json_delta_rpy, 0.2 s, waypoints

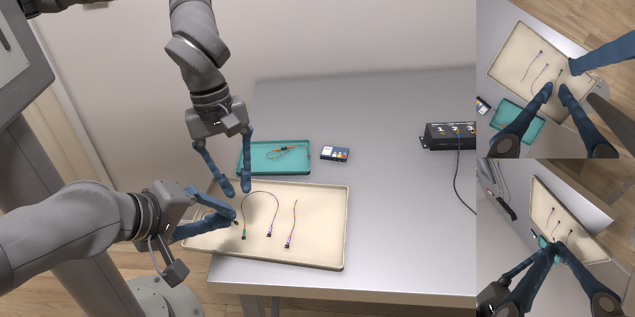R 525 -169 97, 49 58 -65, -59 -33 -74, 1. L 541 -103 101, 11 -16 -98, -95 -31 -5, 13. Camera 663 -581 548, -18 77 -61, 98 10 -15

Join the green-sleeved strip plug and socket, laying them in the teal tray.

{"right": {"position": {"x": -5.1, "y": -9.8, "z": -8.4}, "rotation": {"roll": -5.9, "pitch": -6.2, "yaw": 8.4}, "grip": 0.00}, "left": {"position": {"x": 1.1, "y": -3.6, "z": -20.5}, "rotation": {"roll": 4.0, "pitch": 1.9, "yaw": -6.9}}}
